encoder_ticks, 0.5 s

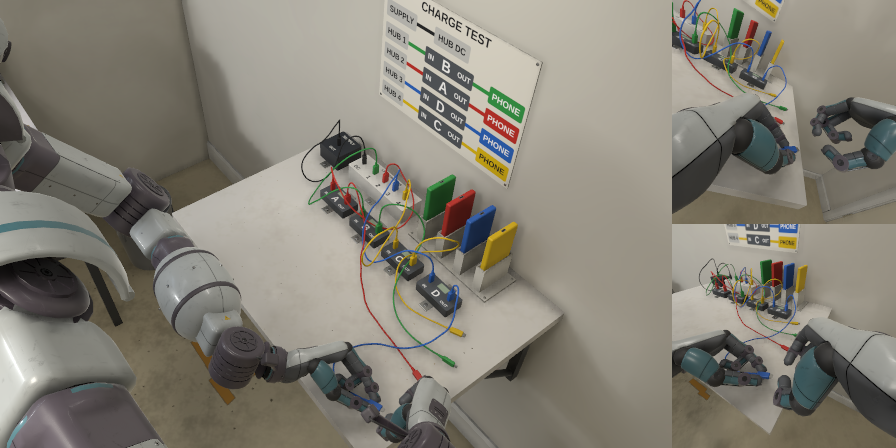R joints 56 88 -84 117 100 -13 3, 454 -361 874, -12 46 -88, 97 23 -1, 10, tips 24 37 133, 26 80 135, 9 54 93. L joints 46 16 -93 108 -29 -63 150, 438 -300 844, 22 -85 -48, -96 -28 5, 0, tips 27 -45 153, 24 -72 155, 9 -54 83. Torso joints 543. Base. Camera 73 -696 1882, 41 55 -73, 80 -60 0
2690,3053,1092,3380,3188,1900,2080,10,24,37,133,26,80,135,9,54,93,2576,2226,988,3281,1716,1327,3753,0,27,-45,153,24,-72,155,9,-54,83,543,0,0,2048

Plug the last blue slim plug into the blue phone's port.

2683,3059,1103,3362,3369,1889,1915,10,24,37,133,26,80,136,9,54,92,2576,2226,988,3282,1716,1326,3753,0,29,-60,148,27,-54,148,9,-54,83,543,0,0,2048
